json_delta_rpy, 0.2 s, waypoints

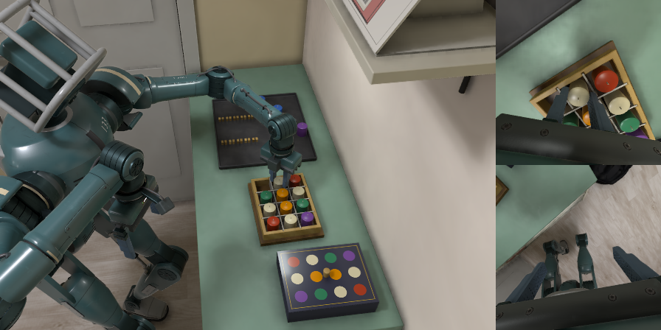R 319 -150 1093, 0 0 -100, 0 -100 0, 110. L 514 268 877, 0 0 -100, 95 -31 0, 33. Base. Camera 712 -618 1865, -22 66 -71, 95 30 -1

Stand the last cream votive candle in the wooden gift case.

{"right": {"position": {"x": -0.1, "y": -0.6, "z": -0.1}}, "left": {"position": {"x": -0.1, "y": -0.2, "z": -0.3}, "rotation": {"roll": 0.1, "pitch": 0.2, "yaw": -0.1}, "grip": 0.39}, "base": {"forward": 0.2, "left": -0.6, "turn_left": 0.0}}
